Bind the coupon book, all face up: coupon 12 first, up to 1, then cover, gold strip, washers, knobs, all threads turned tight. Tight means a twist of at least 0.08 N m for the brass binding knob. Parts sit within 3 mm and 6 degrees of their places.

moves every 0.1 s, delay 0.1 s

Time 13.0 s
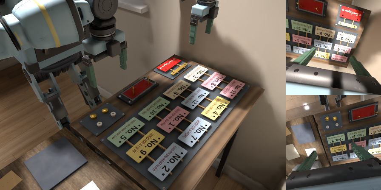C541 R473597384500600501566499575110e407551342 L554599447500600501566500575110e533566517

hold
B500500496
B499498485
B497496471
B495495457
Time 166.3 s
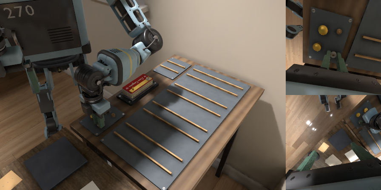C541 R411597362501600500595499532110e333551359 L456656389501600501575500433019e503604449

L512481515
L522481528e527489523
L528483538e533485533
L531484542
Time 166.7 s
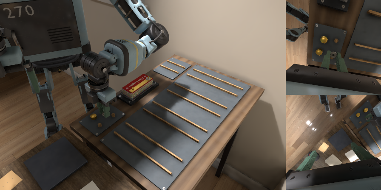C541 R411597362501600500595499532110e333551359 L464648399501600501575500434019e513600458

L532485542
L532487542
L532489542
L531491540
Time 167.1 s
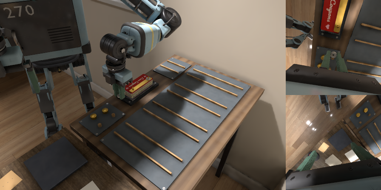C541 R411597362501600500595499532110e333551359 L478642417501600501575500434019e526589477

L526497534
L520502527
L512506516
L506508507
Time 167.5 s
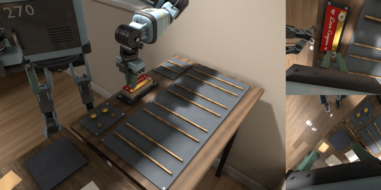C541 R411597363501600500595499532110e333551359 L486642429500600501575500433019e532578490

L502506502
hold
hold
L500501500
L500503500
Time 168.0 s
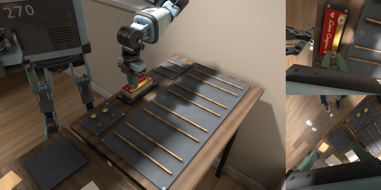C541 R411597362501600500595499532110e333551359 L487643430501600501575500434019e532578490

L499504499
L499505499
L500505500
L500505500
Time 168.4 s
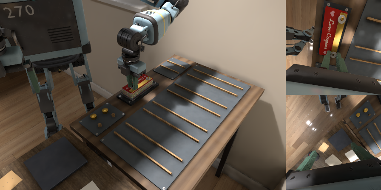C541 R411597362501600500595499532110e333551359 L487645430500600501575501434019e532579490

L500505500
L500505500
L500505500
hold
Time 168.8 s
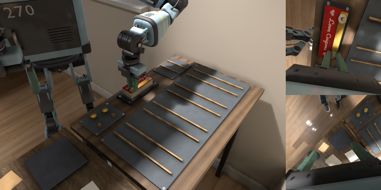C541 R411597362501600500595499532110e333551359 L487648430501600501575500434019e531580490

hold
hold
L500500500500500500510
L500500500500500500508
hold
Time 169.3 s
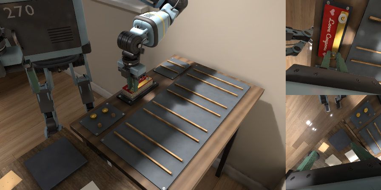C541 R411597362501600500595499532110e333551359 L487648430500600501575500434026e531580490

hold
L499496499
L497490497
L488487490500500500516
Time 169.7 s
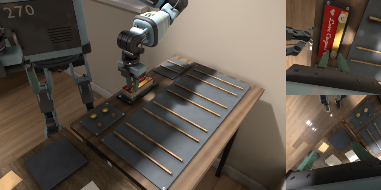C541 R411597362501600500595499532110e333551359 L486646429500600501575500434027e531580490

L475487481
L466490474
L461496470
L461502469
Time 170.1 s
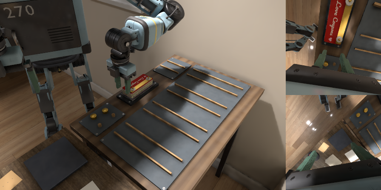C541 R411597362501600500595499532110e333550359 L473642419501600501575500434043e524592476

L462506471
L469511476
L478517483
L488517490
